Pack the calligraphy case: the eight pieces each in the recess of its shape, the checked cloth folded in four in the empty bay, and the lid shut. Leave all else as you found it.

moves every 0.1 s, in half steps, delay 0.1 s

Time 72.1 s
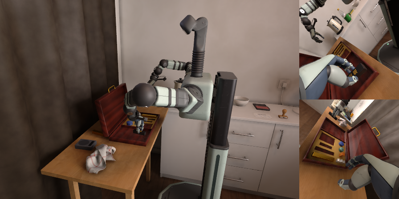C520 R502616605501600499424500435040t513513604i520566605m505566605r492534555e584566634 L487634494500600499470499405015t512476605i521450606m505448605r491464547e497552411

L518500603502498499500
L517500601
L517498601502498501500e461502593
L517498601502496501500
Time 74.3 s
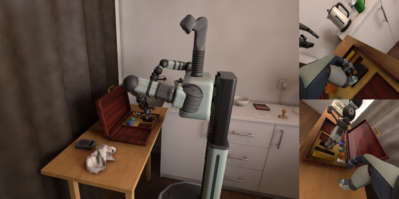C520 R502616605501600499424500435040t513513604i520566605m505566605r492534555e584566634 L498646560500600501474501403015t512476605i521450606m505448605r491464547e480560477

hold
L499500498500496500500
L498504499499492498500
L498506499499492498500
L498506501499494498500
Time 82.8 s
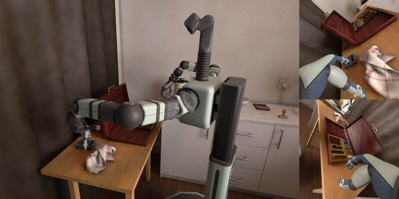C520 R539616596500600499407500464040t513513604i520566605m505566605r492534555e622566600 L424625448500600500514500401080t513511603i520413605m505410605r491466555e485563391

L501498498 B487541428
B488538434
B489534441
B490528450
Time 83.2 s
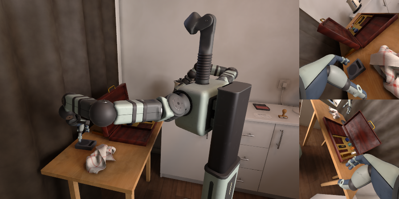C520 R559616584500600499401500484040t513513604i520566605m505566605r492534555e642566570 L415625463500600500493500400080t513511603i520413605m505410605r491466555e462563395

B492522461
B494515473
B497508486
hold
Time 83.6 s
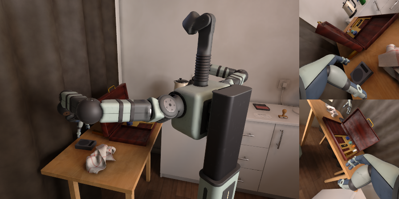C520 R568616576500600499400500495040t513513604i520566605m505566605r492534555e651566551 L412625472500600500482500402080t513511603i520413605m505410605r491466555e450563400

hold
hold
hold
hold
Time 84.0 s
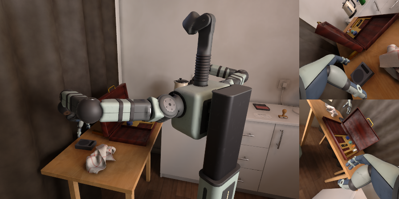C520 R568617577500600499400500495040t513513604i520566605m505566605r492534555e651566550 L413625472500600500482500402080t513511603i520413605m505410605r491466555e450563400

L497512513
L492526531
L489542542500502500500
L488548547
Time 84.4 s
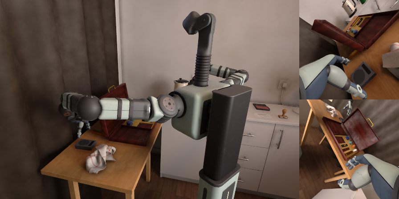C520 R568616576500600499400500495040t513513604i520566605m505566605r492534555e651566550 L411629477500600500482500402080t513511603i520413605m505410605r491466555e448562403

L493544535
L498534517
L501518504
hold
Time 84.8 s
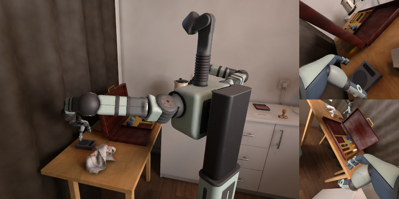C520 R568616577500600499400500495040t513513604i520566605m505566605r492534555e651566550 L409638483500600500481500402080t513511603i520413605m505410605r491466555e445562412

hold
hold
L500518500
L498536501
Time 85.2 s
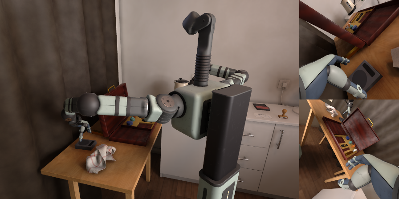C520 R568616577500600499400500495040t513513604i520566605m505566605r492534555e651566550 L409638484500600501481501402080t513511603i520413605m505410605r491466555e445563412

L498542499
L498538499
L499534498
L502528499
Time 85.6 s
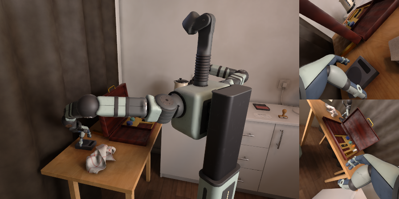C520 R568616577500600499400500495040t513513604i520566605m505566605r492534555e651566550 L409647484500600500481500402080t513511603i520413605m505410605r491466556e444566415

L502516499
hold
hold
Lt500498501i500502501m500502500
Lt500495502i500505501m500505500
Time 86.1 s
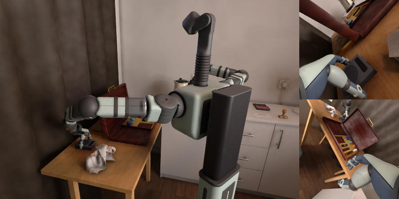C520 R568616577500600499400500495040t513513604i520566605m505566605r492534555e651566550 L409650484500600500481500402080t513511603i520413605m505410605r491466555e444567416

hold
Lt500495501i500503500m500505500
Lt500495500i500503499m500505500
Lt500495500m500505500
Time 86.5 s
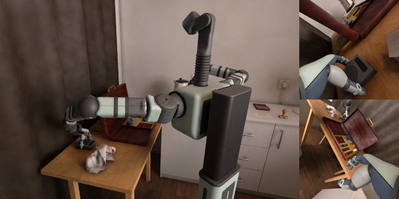C520 R568616577500600499400500495040t513513604i520566605m505566605r492534555e651566550 L409650484500600500481500402075t513505605i520418606m505416605r491466555e444567416

Lt500496500i500503500m500505500
Lt500496500i500499500m500505500
Lt500496500m501500500
Lt500499500i500501500m501500500
Lt500491501i500506501m500505500r500500499
Lt500482501i500511501m500510500r500500497
Lt501476499i500513501m499514499
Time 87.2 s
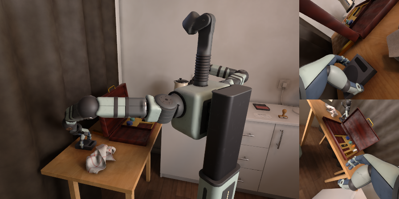C520 R568616577500600499400500495040t513513604i520566605m505566605r492534555e651566550 L409650484500600500481500402066t513499605i520420605m505420605r491466555e444567416

hold
Lr500500498
Lr500500498
Lr500500498
L501496498r500500498
L501476498
L504452499r500499498
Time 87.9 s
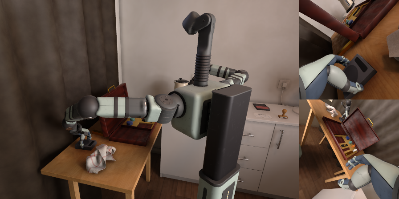C520 R568616577500600499400500495040t513513604i520566605m505566605r492534555e651566550 L409650484500600500481500402064t513498605i520421606m505421605r491466551e444567416

L506424500
L517406495500502500500
L549418489m500512499r500499498e517486454
L580444481500502500500e522512434
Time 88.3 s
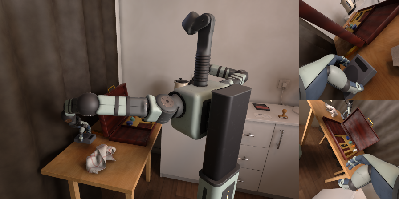C520 R568616577500600499400500495040t513513604i520566605m505566605r492534555e651566549 L410637483500600500481500402064t513498605i520421606m505421605r491465549e446562411

L597470474
L601484477500502500500
L605494490
L604496509500502500500
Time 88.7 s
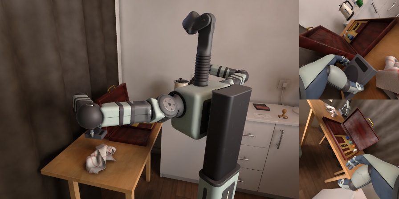C520 R568616576500600499400500495040t513513604i520566605m505566605r492534555e651566550 L429629479500600500480500402064t513498605i520421606m505421605r491465547e451569396

L600496531
L592496550499502498500
L580496565499502498500
L571496578500502500500
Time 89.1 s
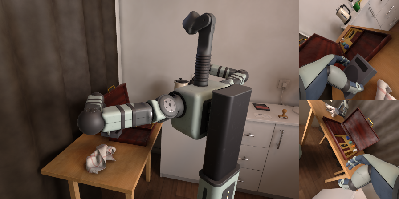C520 R568616577500600499400500495040t513513604i520566605m505566605r492534555e651566550 L450629485500600500479500402064t513498605i520421606m505421605r491465547e451569395

L566498584
L563498587502502499500e480448611
L561496587
L560496585501502498500
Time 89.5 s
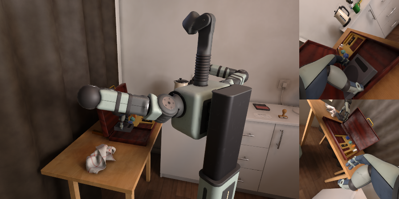C520 R568616577500600499400500495040t513513604i520566605m505566605r492534555e651566550 L465630502499600500477499403064t513498605i520421606m505421605r491465547e446554416

L560494585
L561496587
L561496587
L560498583501502502500
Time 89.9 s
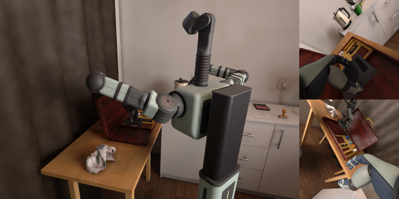C520 R568616577500600499400500495040t513513604i520566605m505566605r492534555e651566549 L478630522500600500477500403064t513498605i520421606m505421605r491465547e448547441

L556508578e531508597
L550522569502502499500e527524586
L534540549
L519552526
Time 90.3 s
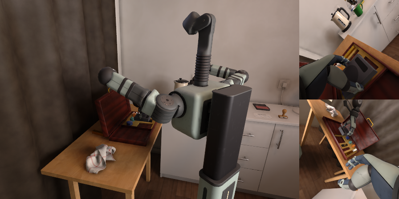C520 R569617577500600499400500495040t513513604i520566605m505566605r492534555e651566549 L490633539500600500475499403064t513498605i520421606m505421605r491465547e454548463

L508554508
L502542499
L499522496
hold
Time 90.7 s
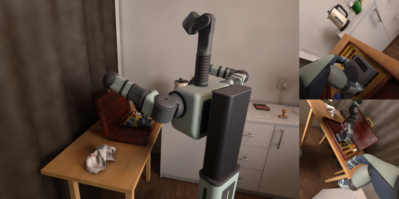C520 R568616577500600499400500495040t513513604i520566605m505566605r492534555e651566549 L493644544500600500475500403064t513498605i520421606m505421605r491465547e456555470

hold
hold
hold
L497496497
hold
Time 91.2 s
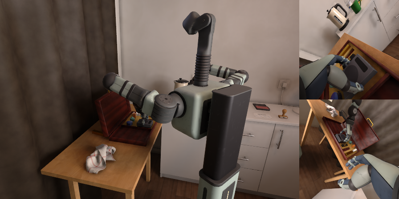C520 R568616577500600499400500495040t513513604i520566605m505566605r492534555e651566549 L493645543500600500475500403064t513498605i520421606m505421605r491465547e456556470

L499494496
hold
hold
Lt502477499i498512500r500499500
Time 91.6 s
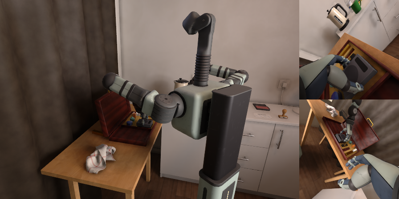C520 R568616577500600499400500495040t513513604i520566605m505566605r492534555e651566549 L493645543500600500475500403064t513498605i520421606m505421605r491465547e456556470

L499498498
L499500502
L499502504
L501504502
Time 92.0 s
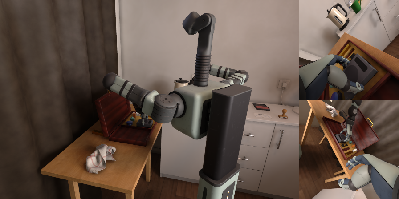C520 R568616577500600499400500495040t513513604i520566605m505566605r492534555e651566549 L493645544500600500475500403064t514498605i519421605m505421605r491464547e456556471

L502506499
L499506498
L499504498502500499500
L499504496
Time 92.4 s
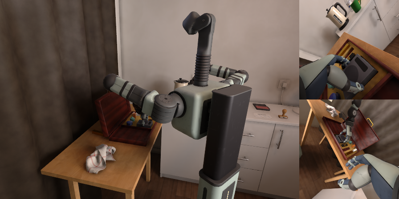C520 R568617577500600499400500495040t513513604i520566605m505566605r492534555e651566549 L493647545500600500475500403064t514498605i519421605m505421605r491464547e456558472

L499506496t500477499i500512501
L499506498
L501504498
L501496496
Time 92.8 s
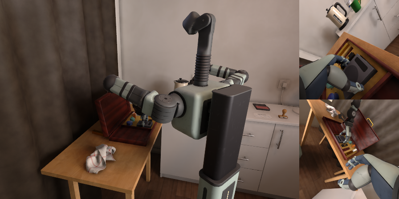C520 R568616577500600499400500495040t513513604i520566605m505566605r492534555e651566549 L493649545500600501475501403064t514499605i519421606m505421605r491464547e456559472

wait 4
Lt499477499
L499498498t499485500i500507501m500508500
Lt500496500i500502500m500502500
Lt500501500i500499500m500499500
hold
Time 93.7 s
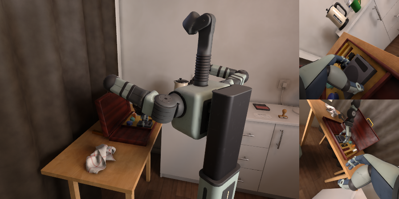C520 R568616577500600499400500495040t513513604i520566605m505566605r492534555e651566549 L493649545500600501475501403067t514500605i520421605m505421605r491464547e456559472

Li500499500m500499500
Lt500500501i500499500m500499500
Lt500501500i500499500m500498500
Li500499500m500499500
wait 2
Lm500499500r500501504
Lt499501500
L501500496r500501504
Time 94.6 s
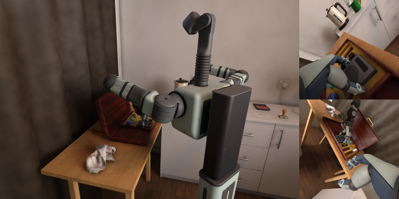C520 R568616577500600499400500495040t513513604i520566605m505566605r492534555e651566549 L493649545500600501475501403071t513502605i520418605m505418605r491464549e456559472

Lr500501504
Li500499500r500501504
L499500498r500501504
hold
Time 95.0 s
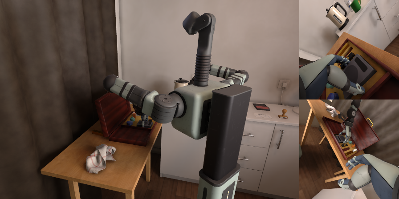C520 R568616577500600499400500495040t513513604i520566605m505566605r492534555e651566549 L493649544500600501475501403072t513503605i520418605m505418605r491466554e456559472

hold
L499484496
L498462494
L496440486500502500500t500497500i500504500m500504500
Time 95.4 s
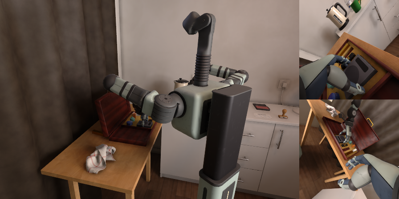C520 R568617577500600499400500495040t513513604i520566605m505566605r492534555e651566549 L493647544500600501475501403073t513503605i520417605m505418605r491466555e456558472

L493426473499504498500t500493500i500507500m500507500
L481432451501504496500t500490500i500510500m500510500
L464448427501504496500t500489500i500511500m500511500
L451468410500504494500t500490500i500511500m500511500e463494394
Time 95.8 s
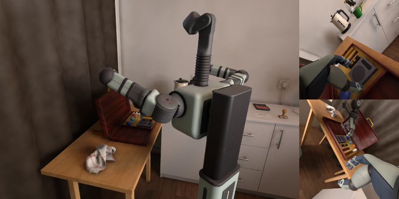C520 R569617577500600499400500495040t513513604i520566605m505566605r492534555e651566549 L490633537502600501473502404057t513496605i520426605m505426605r491466555e454549462

L445486405500506494500t500498500i500501500m500502500e465510387
L445494405t500502500i500500499m500501500e474518387
L448496406499504496500t500500499i500502500m500502500
L448496406499504496500t500497500i500505500m500504500
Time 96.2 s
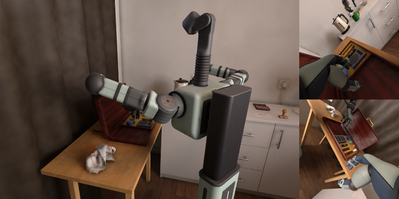C520 R568616577500600499400500495040t513513604i520566605m505566605r492534555e651566549 L478630517506600501470503405048t513491605i520431605m505431606r491466555e446549437

L446498407501506496500t500496500
L446498407501506496500t500495500i500502500m500503499
L446496407499504496500t500487498i500506499m500507498r500500498
L441496410499504496500t500499500i501500500m501500500r501500500
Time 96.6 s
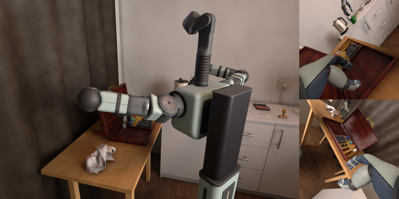C520 R568616577500600499400500495040t513513604i520566605m505566605r492534555e651566550 L466629497509600502466505406039t513487605i520435605m505436605r491466555e447557411

L434498416499504496500t500501500i500499500m500498500
L422502434499504496500r500500501
L407504455498504494500
L398506482499504496500
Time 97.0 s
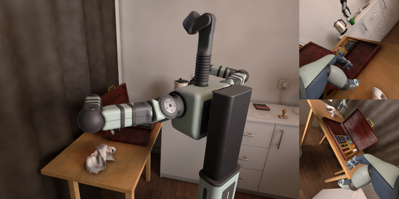C520 R568616576500600499400500495040t513513604i520566605m505566605r492534555e651566550 L451629481513599502463507407037t513485604i520436605m505435605r492466555e452569395

L395508503499506496500e475452567
L395508518499506496500e470454589
L397508526499504496500
L403508532501502498500
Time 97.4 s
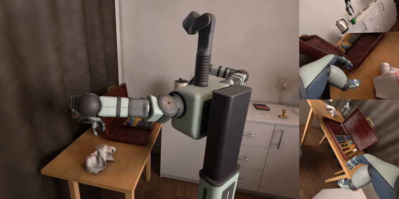C520 R568616577500600499400500495040t513513604i520566605m505566605r492534555e651566550 L428631482517598501460508409038t513486604i520435605m505435605r492466555e447561407

L412510541501504498500
L437512552
L470514564500500500500
L497514567
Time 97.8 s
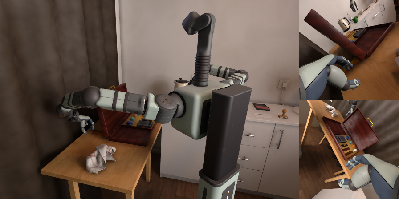C520 R568616577500600499400500495040t513513604i520566605m505566605r492534555e651566549 L412634493519598500457509410038t513486604i520435605m505435605r492466555e443562430

L514512567
L522512567
L525512568
L520510559500500500500
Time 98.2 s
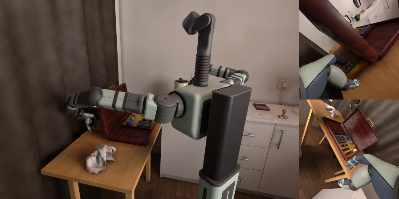C520 R568616577500600499400500495040t513513604i520566605m505566605r492534555e651566549 L415637508519598500458509410038t513486604i520435605m505435605r492466555e443566442

L517508547
L512504528
L506502509
hold
